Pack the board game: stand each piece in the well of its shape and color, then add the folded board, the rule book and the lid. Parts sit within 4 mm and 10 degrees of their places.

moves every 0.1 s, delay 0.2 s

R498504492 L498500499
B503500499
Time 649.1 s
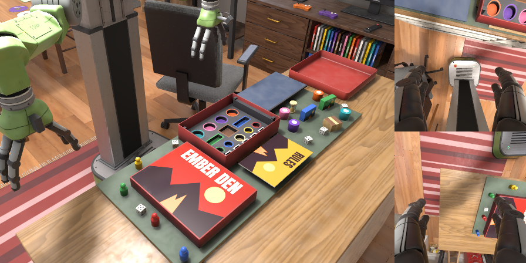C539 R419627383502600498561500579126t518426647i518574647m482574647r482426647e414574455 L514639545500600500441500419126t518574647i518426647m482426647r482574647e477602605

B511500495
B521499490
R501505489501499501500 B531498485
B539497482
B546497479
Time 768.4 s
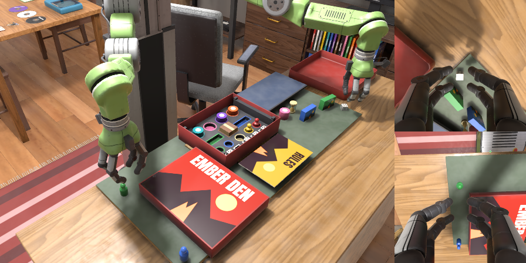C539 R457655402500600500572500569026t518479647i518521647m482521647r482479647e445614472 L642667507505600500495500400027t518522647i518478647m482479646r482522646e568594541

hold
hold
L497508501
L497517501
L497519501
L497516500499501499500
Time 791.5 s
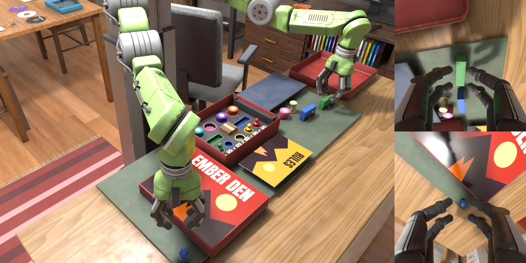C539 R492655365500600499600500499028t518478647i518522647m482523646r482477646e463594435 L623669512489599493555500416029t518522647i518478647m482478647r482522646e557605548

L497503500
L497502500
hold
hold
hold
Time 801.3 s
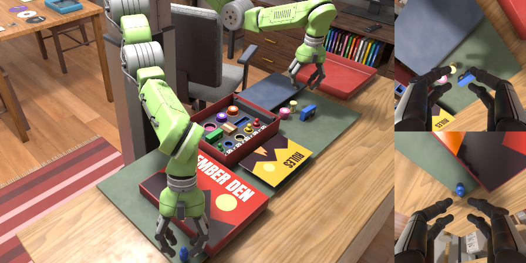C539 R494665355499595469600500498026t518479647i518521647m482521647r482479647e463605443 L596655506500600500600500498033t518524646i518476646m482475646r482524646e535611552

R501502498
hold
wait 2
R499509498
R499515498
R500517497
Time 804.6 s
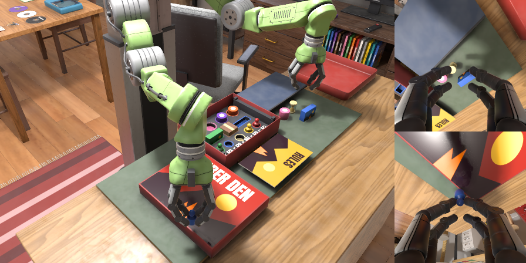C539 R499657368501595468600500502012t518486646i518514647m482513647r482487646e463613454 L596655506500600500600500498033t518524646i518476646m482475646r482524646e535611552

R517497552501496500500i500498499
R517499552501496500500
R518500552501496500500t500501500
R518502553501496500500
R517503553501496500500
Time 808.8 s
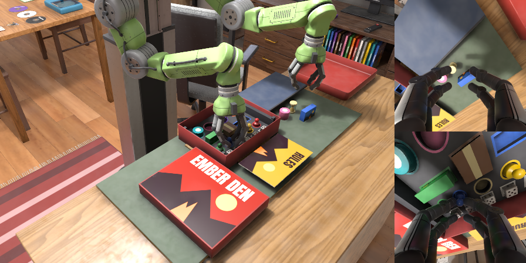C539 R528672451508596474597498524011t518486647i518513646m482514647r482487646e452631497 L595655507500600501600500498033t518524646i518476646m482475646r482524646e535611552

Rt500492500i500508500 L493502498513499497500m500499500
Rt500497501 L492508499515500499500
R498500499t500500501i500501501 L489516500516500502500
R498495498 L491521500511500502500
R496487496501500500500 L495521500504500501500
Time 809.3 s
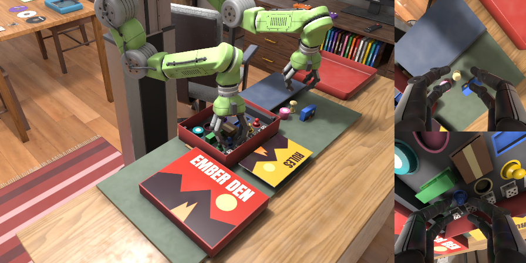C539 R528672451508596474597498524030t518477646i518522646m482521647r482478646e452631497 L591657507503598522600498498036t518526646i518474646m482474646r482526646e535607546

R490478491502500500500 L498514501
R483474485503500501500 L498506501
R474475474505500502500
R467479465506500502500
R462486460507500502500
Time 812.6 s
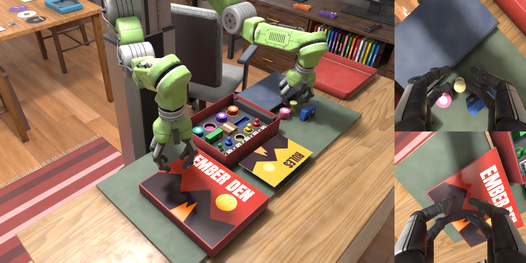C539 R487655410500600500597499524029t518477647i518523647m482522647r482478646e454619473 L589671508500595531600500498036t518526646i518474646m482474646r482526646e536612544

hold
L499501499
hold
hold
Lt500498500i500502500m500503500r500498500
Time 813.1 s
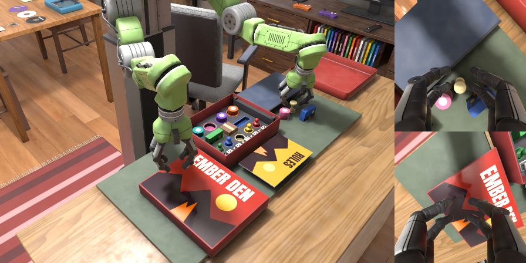C539 R487655410501600500597499524029t518477647i518523647m482522647r482478646e454619473 L589672508500595531600500498036t518526646i518474646m482474646r482526646e536613544

Lt500496500i500505500m500505500r500495500
hold
Lt500496500i500504500m500505500r500496500
Lt500496500i500504500m500504500r500496500
Li500504499m500505499r500496499
Lt500489496i500517494m500517494r500483494
L499498499t500482493i500527488m500527488r500472488
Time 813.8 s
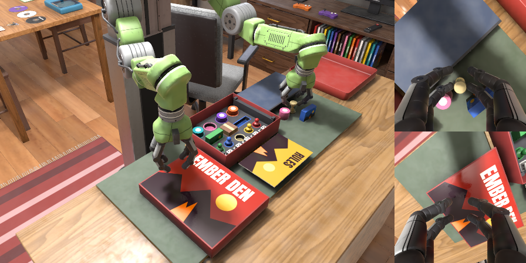C539 R487655410500600500597499524029t518477647i518523647m482522647r482478646e454619473 L589672508500595531600500498024t518520646i518480646m482480647r482521646e536613544

L498492499t500484493m500526488
L496485498t500507504i500489505m500498501r500501501
L490478493
L483472487499498499500r500502501
L473471481491496493500t500504501
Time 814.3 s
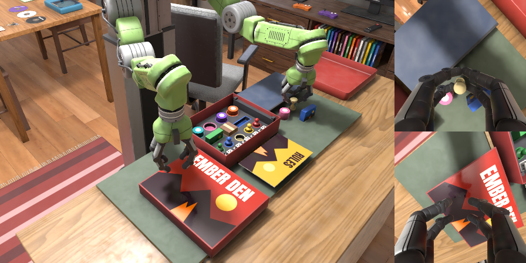C539 R487655410500600500597500524029t518477647i518523647m482522647r482478646e454619473 L589668507501595531600500498002t518511644i518493642m482482646r482518646e535611544

L464474476483495488500
L458480472482495490500r500499500
L457485470487495496500m500501500
L458490467491495501500r500498500
L460494467495495504500
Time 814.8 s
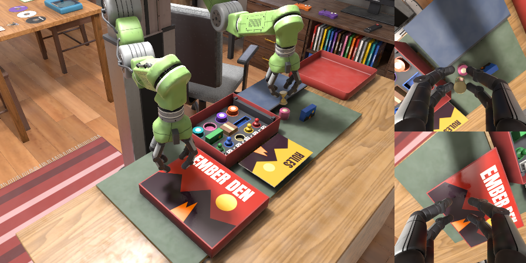C539 R487655410501600500597499524029t518477647i518523647m482522647r482478646e454619473 L572654495512599510599487507020t518518647i518482647m482480647r482520647e525613550

Re504488508 L468497472504496507500m500502500r500498500
L475499477513496509500r500498500
L480499480517497509500
L480499481517497509500
L472499477511496506500m500503499r500497499
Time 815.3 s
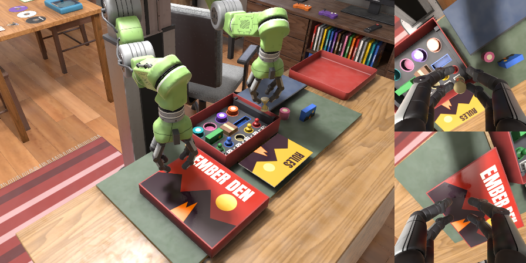C539 R487655410500600500597500524029t518477647i518523647m482522647r482478646e454618473 L555651481502598517599495515020t518518647i518482647m482480647r482519647e524608540

L463501472504495503500e499482483
L464514473501495501500e497497490
Re504492507 L471529477499496500500m500503499e498510494
L482537485e501517502
L492533492498499500500e504515507
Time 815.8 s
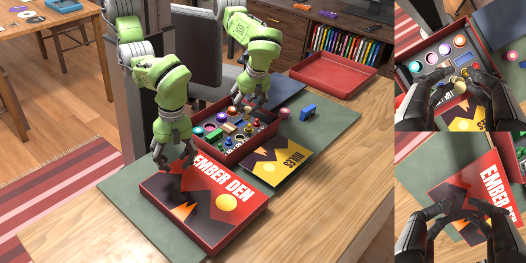C539 R487655410500600500597500524029t518477647i518523647m482522647r482478646e454618474 L541652470494595531598500521020t518518647i518482647m482481647r482519647e523594522

L497525497r500497499e505514511
L499513498m500503499e506510512
Le506506512
Lm500503498
Lr500497498
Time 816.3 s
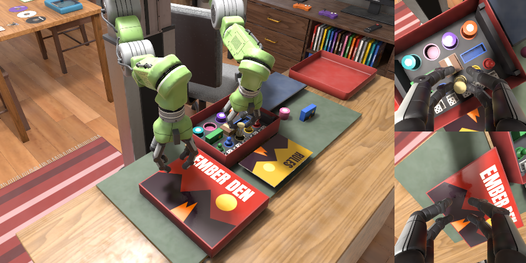C539 R487655410500600500597499524029t518477647i518523647m482522647r482478646e454617474 L536665467493595530597500523020t518518647i518482647m482481647r482519647e522599519

hold
Lm500503499
Lr500497499
L499503498
L500503498m500504500
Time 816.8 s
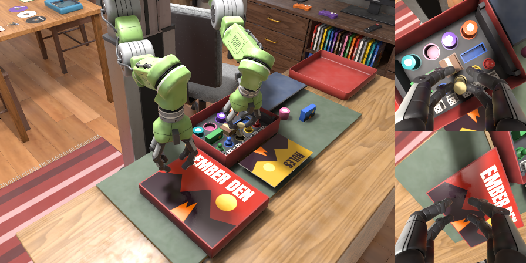C539 R487655410501600500597499524029t518477647i518523647m482522647r482478646e454617474 L536665467493595530597500523020t518518647i518482647m482481646r482519646e522600520

hold
Lr500497500
L499502498
hold
hold
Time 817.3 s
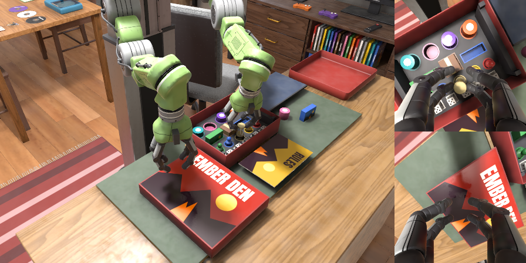C539 R487655410500600500597499524029t518477647i518523647m482522647r482478646e454617474 L536666467493595530597500523020t518518647i518482647m482481647r482519646e522600520

hold
L499505498497499499500r500496499
L499509498494499499500
L499512499
L499512499498500500500
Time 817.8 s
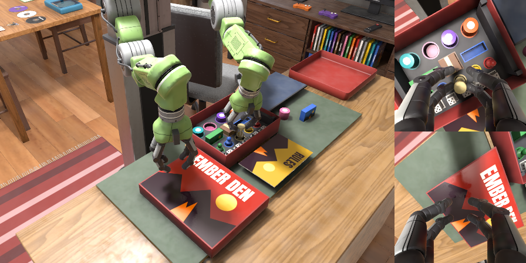C539 R487655410500600500597499524029t518477647i518523647m482522647r482478646e454617474 L536667466493596527597500524020t518518647i518482647m482482647r482519647e522601521

L499510498
L500508498r500496499
L500505498
L499504499
hold
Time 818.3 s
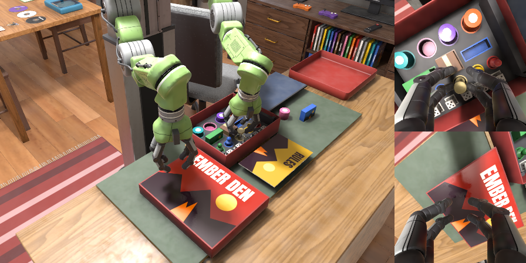C539 R487655410500600500597499524029t518477647i518523647m482522647r482478646e454617474 L536671466493597524597501524020t518518647i518482647m482481647r482519647e522605523

Lr500495499
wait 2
Lt500506500i500494500m500498499r500501499
Lt500509500i500491500m500493499r500507499
Lm500492498r500508499
Lm500493499r500508500
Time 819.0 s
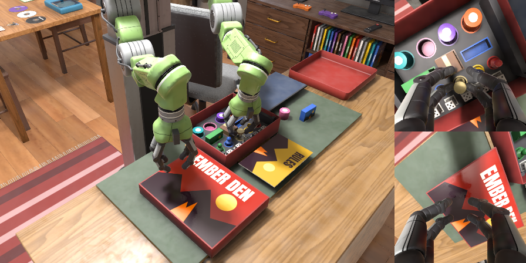C539 R487655410500600500597499524029t518477647i518523647m482522647r482478646e454617474 L536672466493597524597501524022t518519647i518481647m482481647r482519647e522605523

Lm500496500
L499501499m500498501
L500496499500499500500
L502490500m500500501
L509483505499497499500
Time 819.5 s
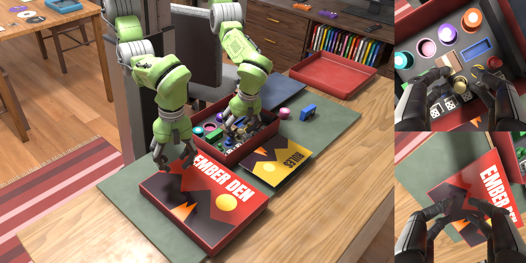C539 R487655410500600500597499524029t518477647i518523647m482522647r482478646e454617474 L536671466493597524597501524038t518527647i518473647m482473646r482527646e522605523

L517480511497494498500
L528481519496490498500
L536486525495487498500
L541492528494486497500
L542497529495485496500
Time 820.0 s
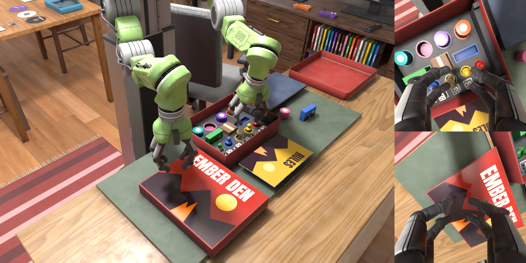C539 R487655410501600500597499524029t518477647i518523647m482522647r482478646e454617474 L542663470493598520595500530038t518527647i518473647m482472647r482527646e524604530

L542501529495485496500
L542504529495485496500
L541508528495485495500
L538512526496486495500
L528516520497490496500
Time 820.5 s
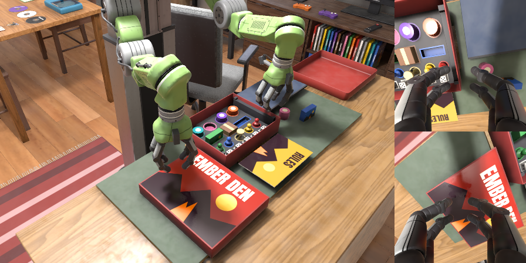C539 R487655410501600500597499524029t518477647i518523647m482522647r482478646e454617474 L567660486495600506582501557038t518527647i518473647m482473647r482527646e528609545

L517518512498494497500
L507513505
L502506501500499499500
hold
hold
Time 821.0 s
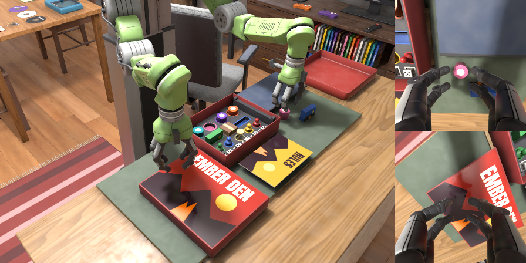C539 R487655410501600500597499524029t518477647i518523647m482522647r482478646e454617474 L580667495500600500572500569038t518527647i518473647m482473647r482528646e529614551

R499502499 L498501500
hold
hold
hold
hold
hold
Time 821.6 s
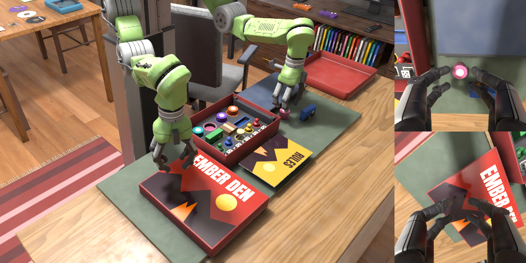C539 R487655410500600500597499524029t518477647i518523647m482522647r482478646e454617474 L580668495500600500572500569038t518527647i518473647m482473647r482528646e528614552

L498500500
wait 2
L499500499
L499504499t500499500i500501500m500501500
L498510499t500493498i500510497m500510497r500491498
L498514500t500498500i500502500m500502500r500499500
L498514500t500496499i500506499m500506499r500494499
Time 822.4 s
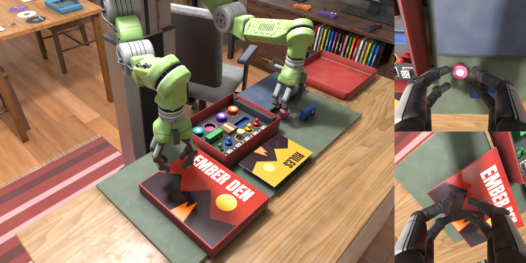C539 R487655410501600500597499524029t518477647i518523647m482522647r482478646e454617474 L580669495500600500572500569037t518527647i518473647m482473647r482527646e528615552

L499512500t500489497i500515496m500515496r500485496
L499509499t500499500i500502500m500502500r500498500
L499506499t500503501i500495501m500496501r500504501
L498504500i500489503m500490503r500509503
L498503500t500504501i500492502r500506502
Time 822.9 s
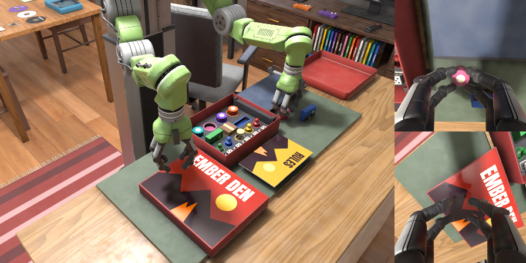C539 R487655410501600500597499524029t518477647i518523647m482522647r482478646e454617474 L580675495500600500572500569018t518518645i518485644m482484644r482517644e528617552

Li500497501r500502501
L499501499
Li500501500
hold
Lt500496500i500505500m500505500r500495500
L499500500i500505500
Lt500496500i500505500m500505500r500495500
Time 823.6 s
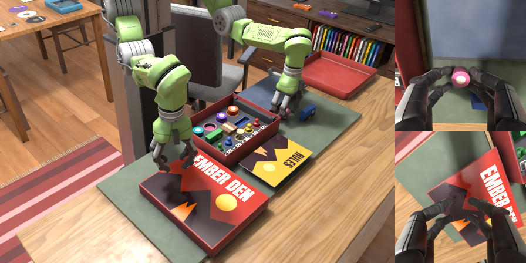C539 R487655410501600500597499524029t518477647i518523647m482522647r482478646e454617474 L580676495500600500572500569032t518524646i518476647m482476647r482524647e528617552

Lt500496500i500505500m500505500r500495500
Lt500498500i500505499m500505499r500496499
Lt500489497i500517494m500517494r500484494
Lt500499500i500503499m500503499r500497499
Lt500495498i500508497m500507497r500492497
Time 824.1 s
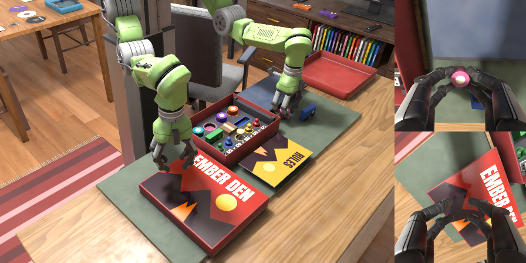C539 R487655410500600500597499524029t518477647i518523647m482522647r482478646e454617474 L580675495500600500572500569019t518518646i518483646m482483646r482517646e528617552

L499497499t500492497i500513495m500512496r500486495
L498490499i500512495m500512495r500487495
L494481498t500493497i500511496m500510496r500488496
L489471497t500494498i500510497m500508497r500490497
L479467494t499495498i500509497m500507497r500491497
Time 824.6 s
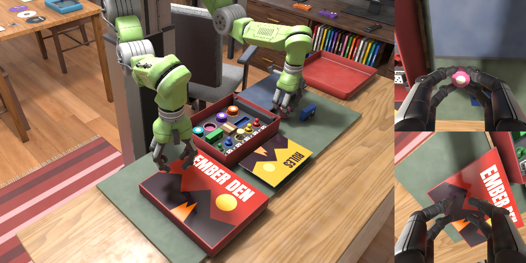C539 R487655410500600500597499524029t518477647i518523647m482522647r482478646e454617474 L580672495500600500572500569014t519516646i518486646m482487645r482515646e528617552

L467468490i500508497m500507498e493487505
Re504497507 L457474487t499496498i500507497m500506498r500492497e490488507
L451482485m500506498
L448490485500500500500t500496499m500506498r500493498
L448494485499500500500t500495499i500508497m500507497r500491497
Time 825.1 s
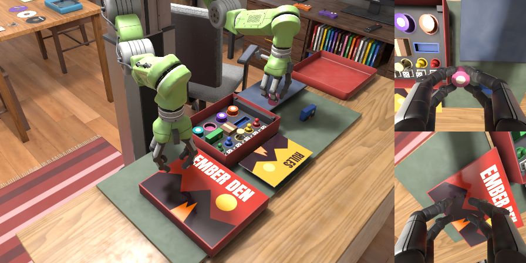C539 R487655410500600500597500524029t518477647i518523647m482522647r482478646e454616474 L567657492501600499572500569014t518516646i518486646m482486646r482515646e524611553

L447499485499500501500t500494498i500510496m500509496r500489496
L447502484i500509497m500509497
L448505484501500501500t500495498i500508497m500507498r500491497
L448509484502500501500t500496498i500507497m500506498r500492497
L450515485t499497499i500506498m500506498r500493497
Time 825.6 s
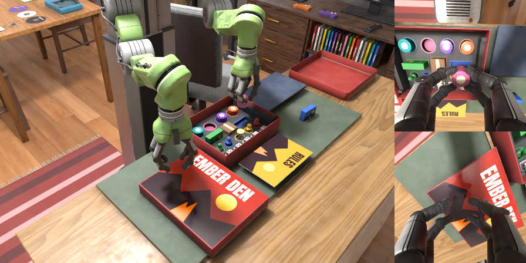C539 R487655410500600500597500524029t518477647i518523647m482522647r482478646e454617474 L537654484501600498572500569014t519516646i518486646m482486645r482515646e517612554

L453522486m500505498r500493498
L463528489i500507498m500506498r500492497
L477530493t500496498
L489524496
L496514498
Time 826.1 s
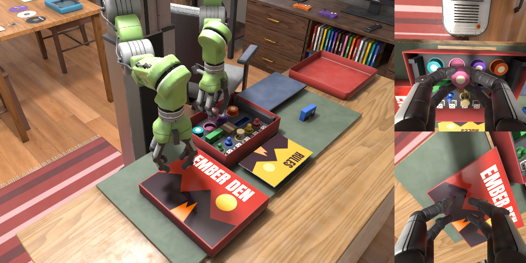C539 R487655410500600500597500524029t518477647i518523647m482522647r482478646e454617474 L515664477501600501572499569015t518516646i518486646m482486646r482515646e512616549

L498506499500500501500i500508497m500507497
Lt500494498i500510496m500509496r500489496
Li500511496m500510496
L499502499t499493498i500511496m500510496r500488495
hold
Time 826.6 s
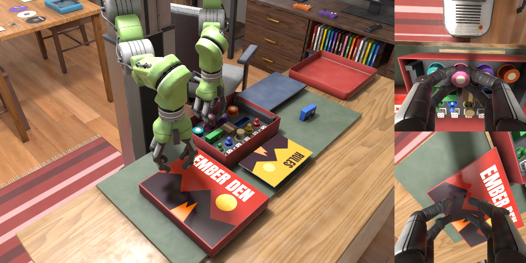C539 R487655410500600500597500524029t518477647i518523647m482522647r482478646e454617474 L513669477500600501572499569014t519516645i518486646m482486645r482515646e512619549

hold
Lt500494498i500510496m500509497r500490496
L499503499t500495499i500509497m500508498r500491497
Li500508497m500507498
Lt499496498r500492497
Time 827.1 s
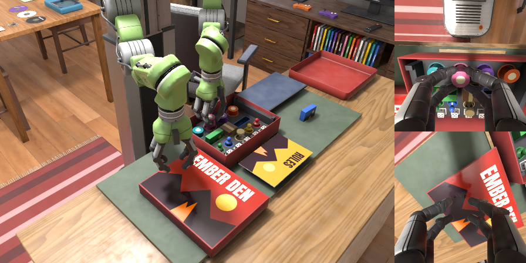C539 R487655410500600500597499524029t518477647i518523647m482522647r482478646e454617474 L513669477500600501572500569014t519516646i518486646m482486645r482515645e512619549

Lt499497499i500506498m500505498r500493498
Lt499499499i501504499m501503499r501496499
Li501503499m501502499
L500503498
L500506498i501504499m501504499
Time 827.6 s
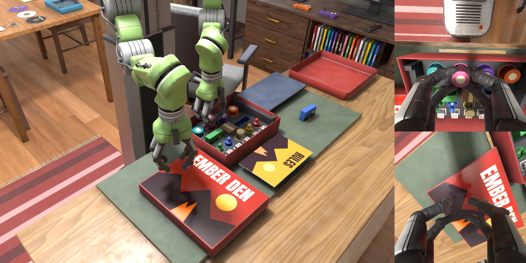C539 R487655410500600500597499524029t518477647i518523647m482522647r482478646e454617474 L513669477500600501572500569015t518516646i518486646m482486646r482515646e512619549

L499509499t500496499i501507498m501506498r501493497
L499511499i501508497m501507497r501492496
L499510499t500495498r500492497
L499507499t500496499
L499505499i501506498m500505499r500493498
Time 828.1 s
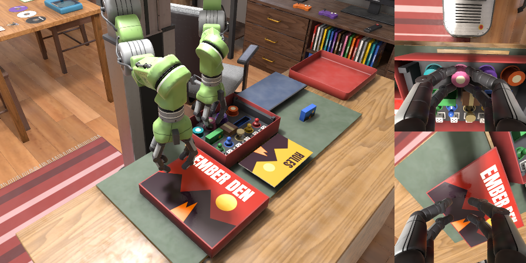C539 R487655410500600500597499524029t518477647i518523647m482522647r482478646e454617474 L513673477500600501572499569015t519516646i518486646m482486646r482515645e512620549

L498504499i501507497m501506498
hold
Lt499497499i501506498m501505499
Li501505498m501504499r501494498
Lt499498499i501504499m501503499r501495498
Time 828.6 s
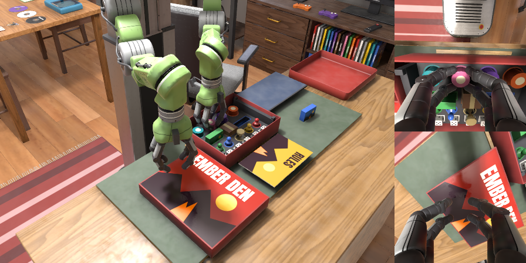C539 R487655410500600500597499524029t518477647i518523647m482522647r482478646e454617474 L513674477500600501572500569014t519516646i518486646m482486646r482515646e512620549

L499502499t500498499i500503499m500503499r500496499
Lt500499500i500501500m500501500r500499500
Lt500501500i500500499m500499500r500501500
Li500499500r500501500
Lt500502500i500498500m500498500r500502500
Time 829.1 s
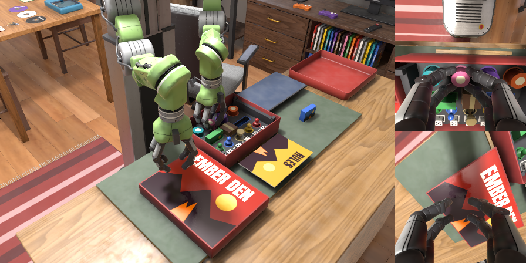C539 R487655410500600500597499524029t518477647i518523647m482522647r482478646e454617474 L513674477500600501572500569016t519517646i518485646m482485646r482516646e512621549

Lt500503500i500498500m500498500r500502500
Lt500506500i500493500m500492500r500506500
Lt500507500i500491500m500491500r500508500
L499500499
L500495499
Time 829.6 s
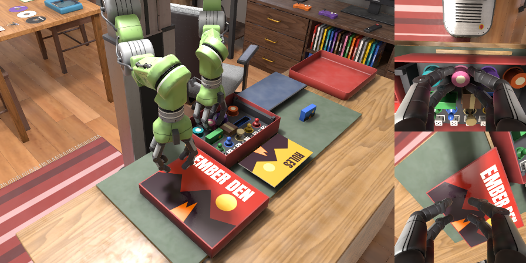C539 R487655410500600500597499524029t518477647i518523647m482522647r482478646e454617474 L513674477500600501572500569025t518522646i518480646m482480646r482520646e512620549

L502488499500499500500
L508480501500495500500
L516475503500491500500
L530478506501485500500
L542484508501479499500
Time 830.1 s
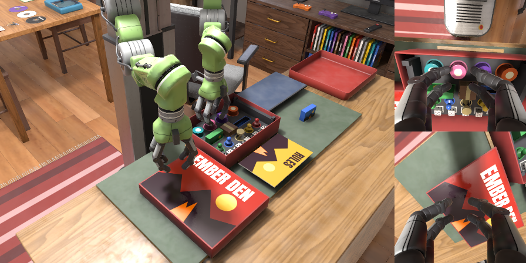C539 R487655410501600500597499524029t518477647i518523647m482522647r482478646e454617474 L516667477500600500569500573036t518526646i518474646m482475646r482526646e512619549

L549492510501475499500
L552498510500474499500
L552502511500475500500
L551502511500475499500
L551502511501474499500
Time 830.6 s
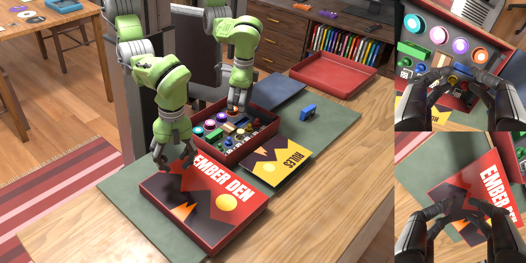C539 R487655410501600500597499524029t518477647i518523647m482522647r482478646e454617474 L537661482500600500539500592036t518526646i518474646m482475646r482526646e517617551

L552502511501474499500
L552502511500474499500
L552502511500475499500
L552503511500475499500
L551503511500475499500
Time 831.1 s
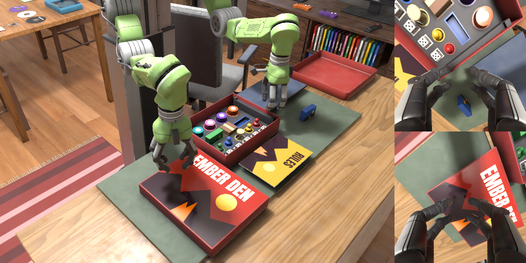C539 R487655410501600500597499524029t518477647i518523647m482522647r482478646e454617474 L568662488499600500488500599036t518526646i518474646m482475646r482526646e525618549

L550504511500474499500
L549506511500476499500
L539508508500480499500
L527508506500486498500
L514506503500492498500
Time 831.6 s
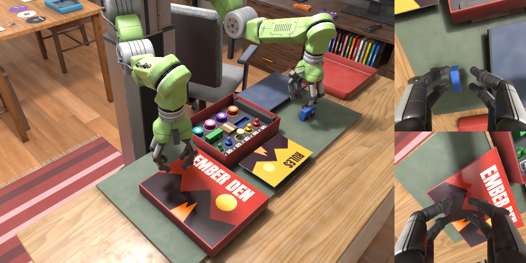C539 R487655410501600500597499524029t518477647i518523647m482522647r482478646e454617474 L593664494499600500449500586036t518526646i518474646m482475646r482526646e538616545

L505502501500497499500
hold
L499500499
hold
hold
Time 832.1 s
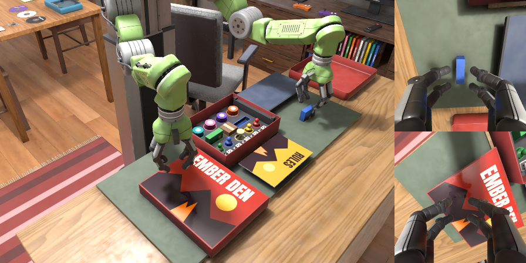C539 R487655410501600500597499524029t518477647i518523647m482522647r482478646e454617474 L601666495500600500437500578036t518526646i518474646m482475646r482526646e542616544

hold
hold
L497499500
L497498500
L498499500
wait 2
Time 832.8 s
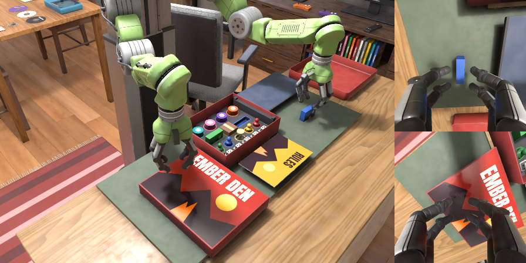C539 R487655410501600500597499524029t518477647i518523647m482522647r482478646e454617474 L601666495500600500437500578036t518526646i518474646m482475646r482526646e542616544

L498506500t500499500
L498512499500499500500t500493498i500510497m500510497r500489497
L498514499t500499500i500501500m500502500r500498500
L498513500t500496499i500506499m500507499r500493499
L498510500t500488496i500518494m500518494r500483494
L498506500t500499500i500502500m500502500r500497500
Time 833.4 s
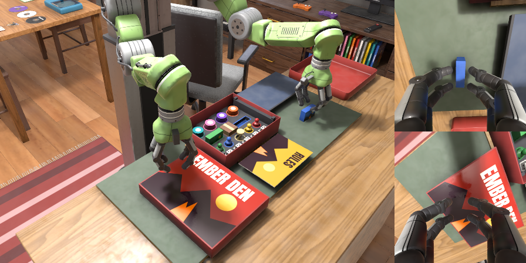C539 R487655410501600500597499524029t518477647i518523647m482522647r482478646e454617474 L601670495500600500436500577027t518522645i518479645m482480645r482520645e542617544

L498504500t500503502i500496502m500494502r500505502
L498504500501500500500t500506503i500491504m500491503r500508503
Li500494502
Lm500498500r500502500
Li500500499
